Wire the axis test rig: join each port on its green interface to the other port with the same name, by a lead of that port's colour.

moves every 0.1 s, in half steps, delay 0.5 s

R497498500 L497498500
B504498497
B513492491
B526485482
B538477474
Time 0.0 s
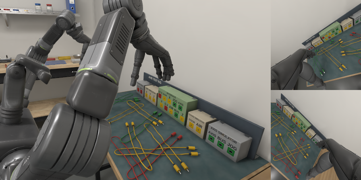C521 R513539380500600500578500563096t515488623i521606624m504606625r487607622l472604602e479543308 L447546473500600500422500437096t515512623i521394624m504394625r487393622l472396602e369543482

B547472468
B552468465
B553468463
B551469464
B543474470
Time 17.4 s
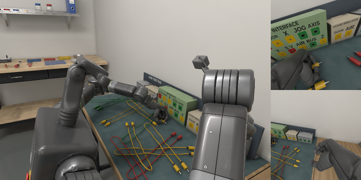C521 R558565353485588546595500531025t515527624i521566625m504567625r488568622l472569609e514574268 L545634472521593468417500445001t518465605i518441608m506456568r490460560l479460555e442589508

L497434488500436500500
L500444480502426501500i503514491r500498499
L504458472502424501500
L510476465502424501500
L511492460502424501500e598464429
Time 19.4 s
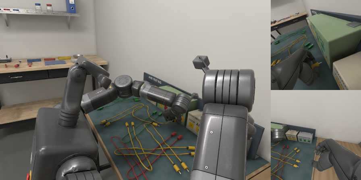C521 R558565353485588546595500531025t515527624i521566625m504567625r488568622l472569609e514574269 L561626463531593518550500413002t517465605i519441608m506455563r490457556l478459551e488576465

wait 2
L510498507495500506500
L523500513492500514500
L523500513493500512500e523528470
L515500509e517526481
L510496507e510520490
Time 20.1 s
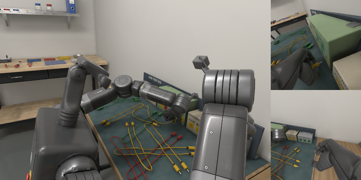C521 R558565353485588546595500531025t515527624i521566625m504567625r488568622l472569609e514574269 L561626463531593518550500413002t518465605i519442608m506455563r490457556l478458551e488576465

L508496509e510512487
L506498505e506508489
Le506506492
hold
hold
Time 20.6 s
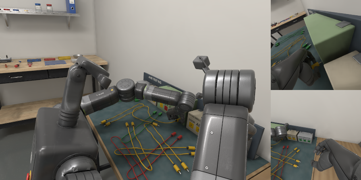C521 R558566352485588546595500531025t515527624i521566625m504567625r488568622l472569609e514574268 L565627465525596514550500413002t518465605i519442608m506455563r490457556l478458551e491580461

hold
hold
hold
L502498507500498500500t503481491i505520486
L507498510500496500500t503479488i505522483
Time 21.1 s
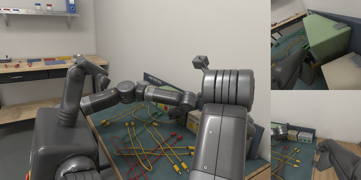C521 R558565352485588546595500531025t515527624i521566625m504567625r488568622l472569609e514574269 L566627465525596514550500413002t518465605i518441608m506455563r490457556l478458551e492582460

L510498510t504477487i506523482
L513498510
L512498507
L517496508i506524482
L520498507t506478486i506524483
L520498507
L515498504
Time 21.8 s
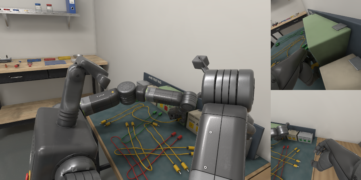C521 R558565352485588546595500531025t515527624i521566625m504567625r488568622l472569609e514574269 L567627466524596515551500414001t516464605i518441608m506455563r490457556l478458551e493583458

hold
hold
hold
hold
hold
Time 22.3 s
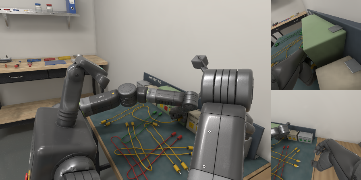C521 R558565353485588546595500531025t515527624i521566625m504567625r488568622l472569609e514574269 L569627467524596515552500414000t515463605i518441608m506455563r490457556l478458551e494584455

hold
L503496502
L498496503t504483490i504520488
Lt501494497i501508497
L496496502t500501500i500500501
Lt500501500i500499500
Lt501502500i500499499
Lt500502501i500498499
